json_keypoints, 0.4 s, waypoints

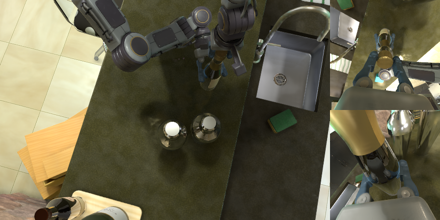R 334 95 138, 94 1 -35, 1 -100 0, 58. L 329 95 301, -1 -1 -100, -26 -96 1, 32. Base. Camera 615 -120 1053, -22 4 -97, 25 97 -1
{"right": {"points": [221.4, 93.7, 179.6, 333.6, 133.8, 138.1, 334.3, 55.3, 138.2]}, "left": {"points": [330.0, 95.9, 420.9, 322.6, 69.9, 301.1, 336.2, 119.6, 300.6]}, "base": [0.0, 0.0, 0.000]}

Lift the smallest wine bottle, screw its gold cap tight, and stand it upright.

{"right": {"points": [221.4, 93.8, 180.6, 333.7, 129.2, 139.0, 334.3, 60.1, 139.1]}, "left": {"points": [329.9, 95.8, 408.8, 326.7, 84.7, 288.9, 332.0, 104.5, 288.7]}, "base": [0.0, 0.1, 0.000]}
